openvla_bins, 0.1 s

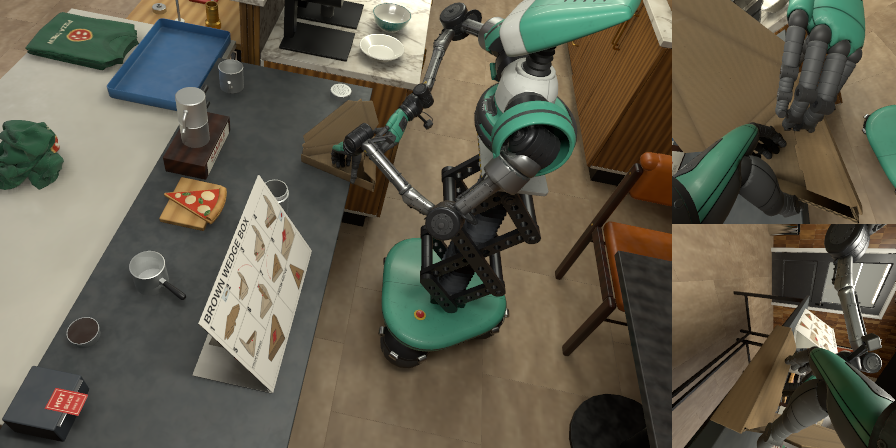R 113 -259 1722, -87 30 40, -3 77 -63, 96, tips 16 -15 122, 21 107 124, 3 105 126, -12 107 122, -28 104 102. L 43 -167 1693, -6 75 66, 24 66 -72, 71, tips 13 -2 124, 22 -90 125, 4 -87 125, -12 -85 122, -28 -87 109. Base. Camera 2096, 10 -63 -77

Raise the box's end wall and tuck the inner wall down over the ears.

127 129 130 135 139 126 241 128 128 128 128 128 128 129 129 128 128 128 128 128 128 128 128 128 128 128 128 128 182 128 128 128 128 128 128 128 128 128 128 128 128 128 128 128 128 128 128
